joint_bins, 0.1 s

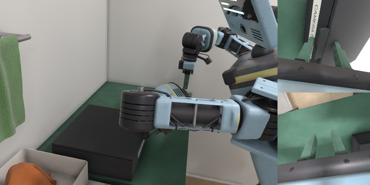R joints 134 37 -91 119 -74 91 -116, 410 -125 214, 0 1 -100, -31 95 0, 32. L joints 125 41 -112 138 46 -93 30, 449 194 97, 59 20 -78, 74 24 63, 43. Torso joints 394. Base. Camera 74 925 629, 45 -80 -40, -86 -51 6

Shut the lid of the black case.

128 128 128 128 128 128 128 151 130 125 132 129 136 125 129 193 128 128 128 128
